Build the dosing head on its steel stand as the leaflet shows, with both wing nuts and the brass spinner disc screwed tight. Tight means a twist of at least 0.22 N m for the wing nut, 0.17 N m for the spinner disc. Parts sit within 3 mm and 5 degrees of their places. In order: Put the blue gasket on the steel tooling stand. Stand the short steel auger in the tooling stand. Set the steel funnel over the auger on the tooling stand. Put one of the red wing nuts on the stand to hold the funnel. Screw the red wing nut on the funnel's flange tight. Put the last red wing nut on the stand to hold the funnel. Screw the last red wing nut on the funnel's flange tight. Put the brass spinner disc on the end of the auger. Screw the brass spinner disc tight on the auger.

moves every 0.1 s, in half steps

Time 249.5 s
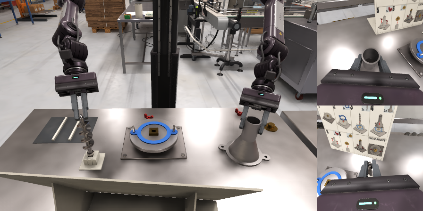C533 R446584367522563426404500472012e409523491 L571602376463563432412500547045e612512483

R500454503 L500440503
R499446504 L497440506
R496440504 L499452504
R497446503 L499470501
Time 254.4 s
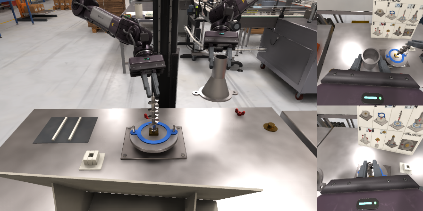C533 R495579390522563425404500472023e420530495 L550566414490563423401500513045e624500503

hold
hold
R497498506 L496494502
R494488519 L483484498
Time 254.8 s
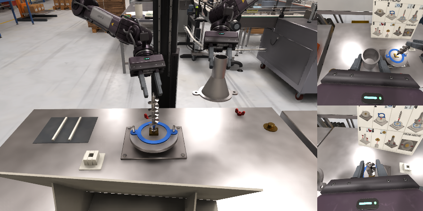C533 R495579390522563425404500472034e420530495 L550566414490563423401500513045e623500503

R487478532 L467470491
R474470546 L448456482
R457468558 L432446476
R436480558 L421442471
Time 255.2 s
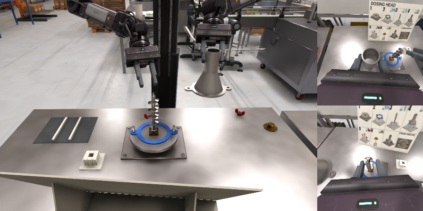C533 R490573399522563425404500472034e411528502 L540558410490563423401501513045e617510502

R420498551 L415442468497502503500e431568445
R414510543501500501500 L412446465e438546405
R415514539 L414454467e438526381
R415516539 L411462464e434510371
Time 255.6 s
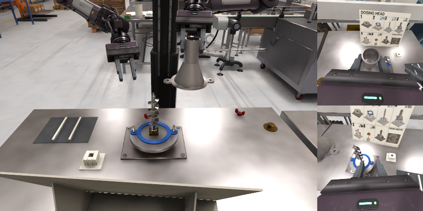C533 R471575409522563426404500472034e397519512 L521547402489563423401500514045e603521483

R414514540 L406470463e430492373
R419512537 L406482463e432486394
R428512534501500501500 L408496464e432492426
R447510528 L430532473e448504465
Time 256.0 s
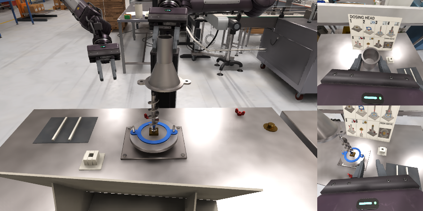C533 R453578417522564426404500472034e386508520 L500545392489563423401500514045e587519459

R465504517 L457566485e465518503
R485502511 L484588494
L499592501
L506584505
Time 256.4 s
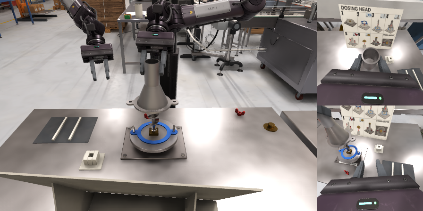C533 R448579419522564426404500472034e384504522 L494564390489562423401500514045e582524462

L504568504
L503556503
L502546504
L503538506
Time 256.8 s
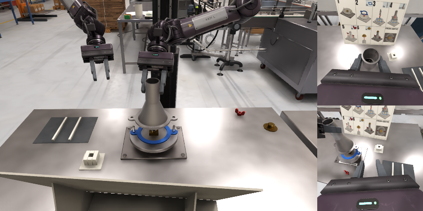C533 R448579419521564426404500472034e384504522 L494577390489563423401499514045e579526465

L504532504
L503516503
L502502504
hold
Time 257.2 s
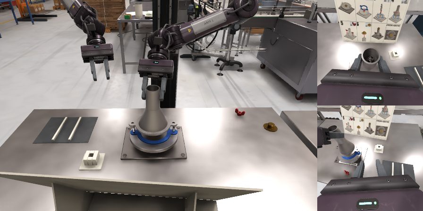C533 R448579419521564426404500472034e384504522 L494583390489563423401499514045e578527466

hold
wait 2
L504496501
R506498503 L507496501
hold
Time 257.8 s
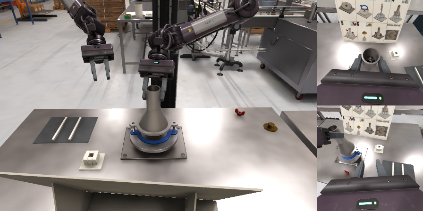C533 R449579419521564426404500472034e384504522 L495583390489563423401500514045e579527466

hold
hold
L500504503499500499500
L500514503
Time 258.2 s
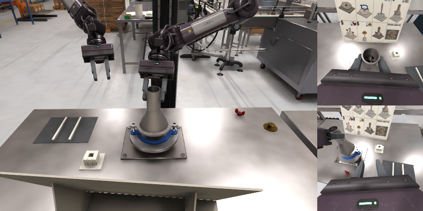C533 R449579419521564426404500472034e384504522 L495584390489563423401500514045e578527466

L500522503500500500500
L502526504
L504524504
L503518503e489508509
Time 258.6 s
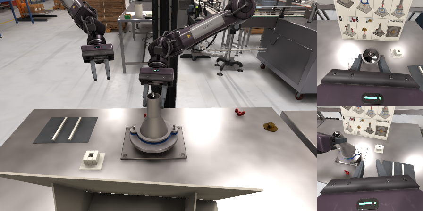C533 R449579419521564426404500472034e384504522 L495590390489563423401500514045e577528467

L502506504
L502498504
hold
hold
R501498501500500500520 L501500501500500500517
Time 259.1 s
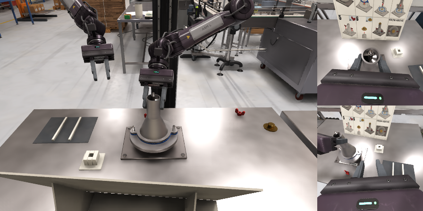C533 R449579419521564426404500472034e384504522 L494591390489563423401500514045e576529468

hold
hold
hold
hold
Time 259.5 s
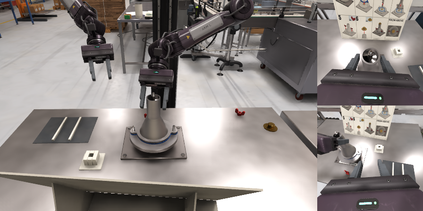C533 R449579419521564426404500472052e384504522 L494591390489563423401500514062e576529468

hold
hold
hold
L505492510
L507480525
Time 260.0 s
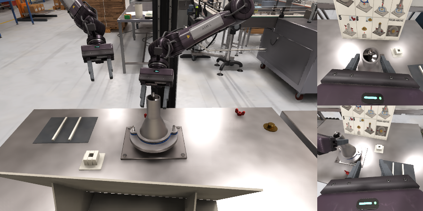C533 R449579419522564426404500472054e384504522 L495590391489563423401500514062e576529468

R509504505500504500500 L513464542
R523514510500510500500 L523448554
R542528514501518501500 L542440555
R557540517501526501500 L563436547
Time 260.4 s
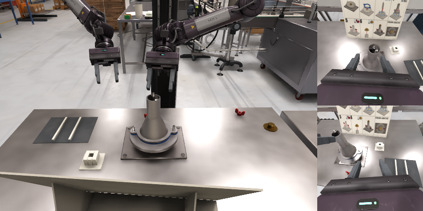C533 R455584421514565425402500482054e389511522 L501578402489563423401500514062e585526468

R567548518500530500500 L579438532501500499500
R572552523501534499500 L588444516
R575556525503536500500 L591450508
R576556527503536500500 L585454505500498500500
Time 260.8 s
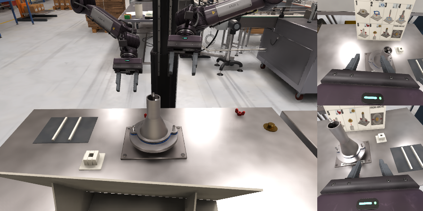C533 R470596426495566425400501507054e410529522 L520566406489564424401500514062e604516472

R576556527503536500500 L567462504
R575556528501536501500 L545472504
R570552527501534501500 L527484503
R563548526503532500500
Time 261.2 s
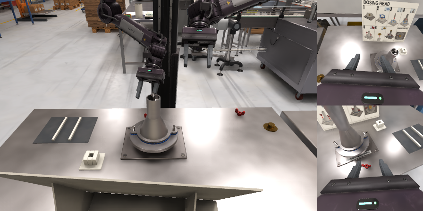C533 R487609431475567430406500533054e440538519 L530561406490564424401500514062e615507476

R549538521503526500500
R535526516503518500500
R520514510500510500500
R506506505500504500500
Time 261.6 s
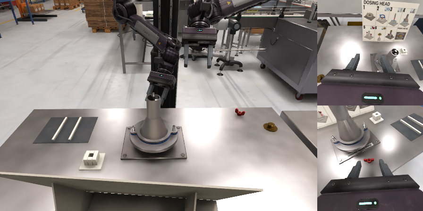C533 R494614434467567434410500545054e458537516 L530562406490564424401500514062e614507476

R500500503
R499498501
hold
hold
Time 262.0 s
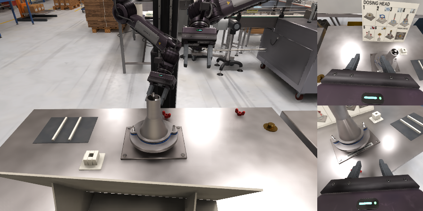C533 R494614434467568434411500545054e459537516 L530562406490564424401500514062e614507476

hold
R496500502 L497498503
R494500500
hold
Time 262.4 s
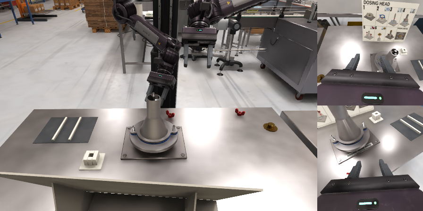C533 R493614434467568434411500545054e459537516 L530562406490564424401500514062e614507476

hold
hold
R501500501500494500476 L497498503
R504500501500484500500
R504500501500476500500
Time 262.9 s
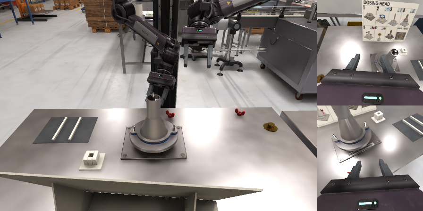C533 R494614434471568433408499539054e456538517 L530562406490564424401500514062e614507476

R506500503499470499500
R509500502499466499500
R510500504500464500500
R510500501500462500500
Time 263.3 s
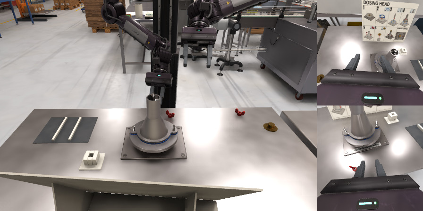C533 R496614434488568427401499516030e443538518 L529561406490564424401500514062e614507476

R510502504501462499500
R510502504501464499500
R509500502499464499500
R510500504499462499500
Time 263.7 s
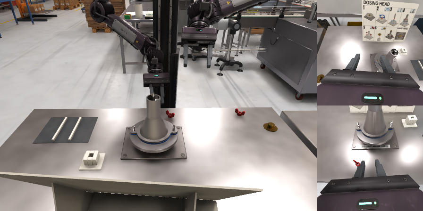C533 R499615434509568427401500487030e430537517 L529561406490564424401500514062e614507476

R510502507500462500500
R509500505500462500500
R509500505501462499500
R509500505501464499500
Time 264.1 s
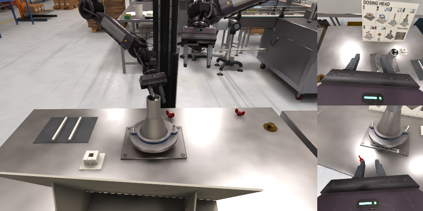C533 R501615435530568433409500459030e420533514 L529561406490564424401500514062e614507476

R509500508499464499500
R509500508499462499500
R509500508500462500500
R509500505500466500500
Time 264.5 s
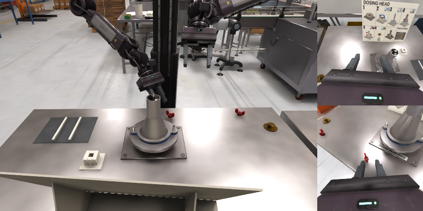C533 R503616436548568444424499435030e413530508 L529561406490564424401500514062e614507476

R507500507501470499500
R503500506501476499500
R502500504500484500500
R502500504
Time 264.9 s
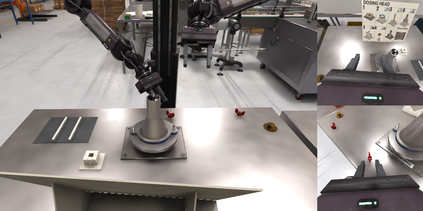C533 R504616437557568454437500422030e410527503 L529561406490564424401500514062e614507476

R500498503500498500500
hold
hold
R511514491 L512506511501494499468
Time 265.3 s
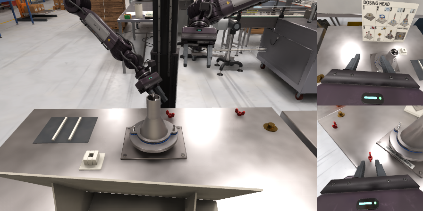C533 R504616437558568455438500422030e410527503 L529561406490564424401500514062e614507476

R523530481500498500500e540518486 L525516520501486499500
R532536477 L538526527501478501500
R533538476 L551534533500472503500
R528530482 L560542541500468500500
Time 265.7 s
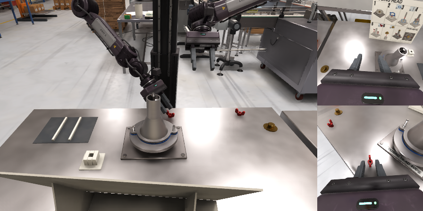C533 R511624432558568455439500421030e420531499 L538567411501565424400499498041e613509477

R518518489 L563548544501464499500e471540522
R504508496 L563552544501462499500e471546547
L561556546500464500500e473544565
L561562546500464500500e475540572
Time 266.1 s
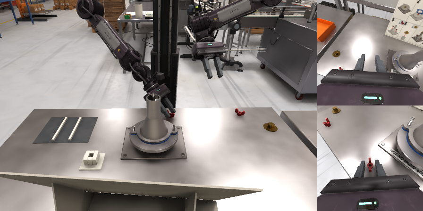C533 R513626430558568455439500421030e425532497 L552579421521566427404499472030e608518486

L564568545501464499500e472534572
L563572544501464499500e469530572
L560574544500464500500e465528574
L559576546500466500500e459524574
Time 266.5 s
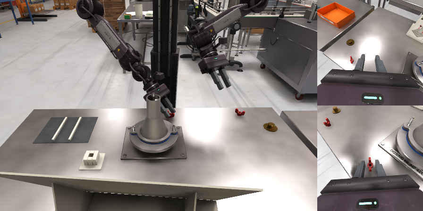C533 R513626430558568455439500421030e424532497 L566595430540566436416499446030e601525503

L557576544501468499500e455520567
L551572542503470500500e459518544
L544564535501474501500
L531548526500482500500
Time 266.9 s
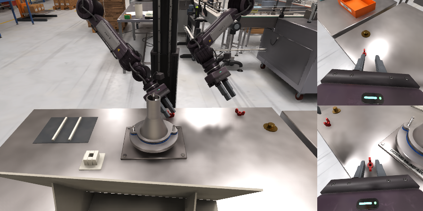C533 R513626431558568455439500421030e424532497 L578611439553567448430500428030e593528513

L519530518500488500500
L510514509
L503504506500498500500
R500500503 L500498503
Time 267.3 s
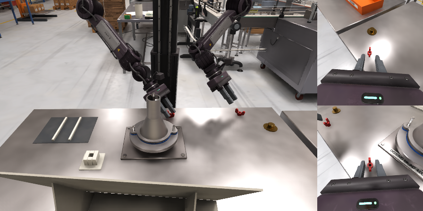C533 R513626430558568455439500421030e424532497 L581616441556567451434500425030e591529514

hold
hold
hold
L499498499
hold
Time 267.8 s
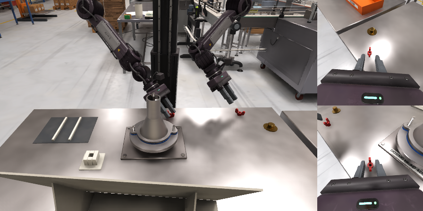C533 R513627430558568455439500421030e425532497 L580616441556567451434500425030e591529514

hold
hold
R499498501500500500470
hold
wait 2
